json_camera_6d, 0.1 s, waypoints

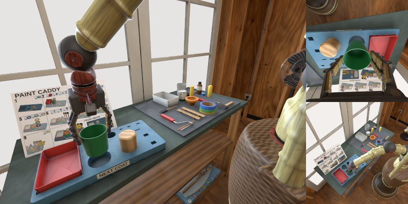R -211 109 488, -12 81 58, -85 22 -48, 90. Base. Camera 1278, -4 -93 -38
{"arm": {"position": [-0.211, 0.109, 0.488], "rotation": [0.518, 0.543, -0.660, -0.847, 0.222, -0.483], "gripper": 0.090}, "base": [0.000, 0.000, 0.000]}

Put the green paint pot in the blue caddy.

{"arm": {"position": [-0.212, 0.133, 0.495], "rotation": [0.516, 0.539, -0.666, -0.850, 0.223, -0.477], "gripper": 0.088}, "base": [0.000, 0.000, 0.000]}
